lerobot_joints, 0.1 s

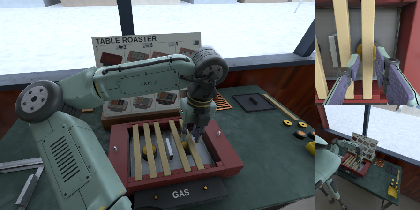R joints -37 105 64 129 -118 -99 82, 502 -171 96, 0 0 -100, 0 -100 0, 28. Torso joints 539. Base. Camera 239 -14 478, 75 -13 -65, -17 -99 0
{"j1.pos": -37.3, "j2.pos": 105.0, "j3.pos": 64.1, "j4.pos": 129.0, "j5.pos": -118.4, "j6.pos": -99.3, "j7.pos": 82.3, "grip.pos": 24, "t1.pos": 539.5, "forward.pos": 0.0, "left.pos": 0.0, "turn_left.pos": 0.0}

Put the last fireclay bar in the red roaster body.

{"j1.pos": -37.0, "j2.pos": 107.6, "j3.pos": 60.1, "j4.pos": 125.5, "j5.pos": -122.4, "j6.pos": -101.9, "j7.pos": 83.2, "grip.pos": 32, "t1.pos": 540.5, "forward.pos": -0.1, "left.pos": 0.0, "turn_left.pos": 0.0}
